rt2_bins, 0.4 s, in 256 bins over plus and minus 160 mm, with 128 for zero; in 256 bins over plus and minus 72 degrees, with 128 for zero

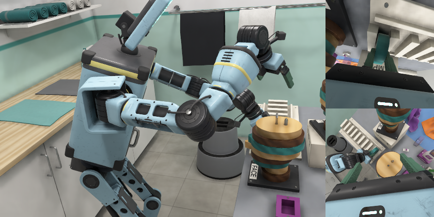R 612 -182 377, 44 37 -82, 64 -77 0, 110. L 652 -39 64, 55 -15 -82, 27 96 0, 27. Base. Camera 341 -1202 765, -11 90 -42, 99 7 -10

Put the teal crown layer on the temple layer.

0 128 128 128 128 128 128 0 128 128 149 128 128 128 255 128 128 128
